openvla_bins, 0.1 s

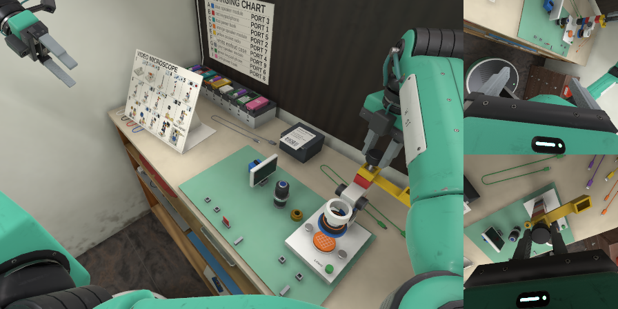R 300 2 516, 3 73 69, 43 61 -67, 33. L -377 -189 577, 64 69 34, 55 -9 -83, 110. Camera 651, -3 -73 -68

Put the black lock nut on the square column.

129 129 129 130 129 127 54 128 128 128 128 128 128 255
